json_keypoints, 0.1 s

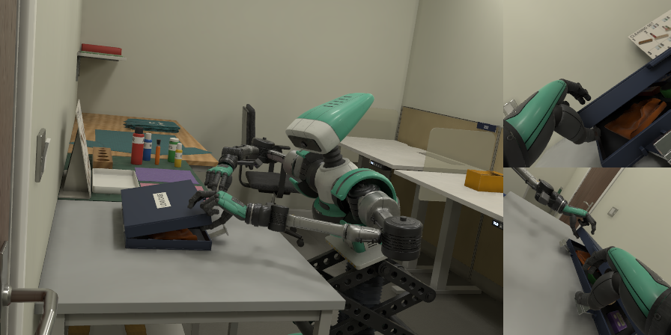R 516 -43 77, 21 42 -88, 42 78 47, 45, tips 15 17 124, 24 76 125, 6 77 125, -10 40 66, -21 39 60. L 625 213 97, 76 -29 -58, -55 20 -81, 57, tips 15 -10 124, 23 -82 125, 6 -82 125, -10 -40 66, -21 -39 59. Base. Camera 917 1695 541, -27 -94 -19, -96 25 12
{"right": {"points": [490.6, -93.2, 183.0, 502.6, -67.6, 62.0, 529.6, -17.5, 92.5], "thumb": [15.1, 17.0, 124.3], "index": [23.7, 76.4, 125.3], "middle": [6.5, 76.8, 125.1], "ring": [-10.2, 39.9, 66.1], "little": [-21.1, 38.7, 59.8]}, "left": {"points": [533.7, 247.5, 166.4, 604.0, 220.6, 65.4, 645.9, 205.2, 127.7], "thumb": [15.0, -10.2, 124.4], "index": [23.4, -81.6, 125.2], "middle": [6.2, -82.1, 125.3], "ring": [-10.0, -40.3, 66.3], "little": [-21.2, -39.2, 59.3]}, "base": [0.0, 0.0, 0.000]}

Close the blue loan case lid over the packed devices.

{"right": {"points": [490.7, -93.4, 182.8, 502.8, -67.7, 61.8, 529.6, -17.8, 92.2], "thumb": [15.2, 17.1, 124.3], "index": [23.6, 75.9, 125.1], "ring": [-10.2, 39.9, 66.0], "little": [-20.8, 38.6, 59.9]}, "left": {"points": [529.9, 247.8, 146.9, 602.7, 219.3, 48.5, 642.3, 205.1, 110.2], "thumb": [15.0, -11.6, 124.4], "index": [23.3, -81.8, 125.2], "middle": [6.2, -82.1, 125.9], "ring": [-10.1, -40.2, 66.5], "little": [-20.9, -39.2, 59.3]}, "base": [0.2, 0.0, 0.000]}
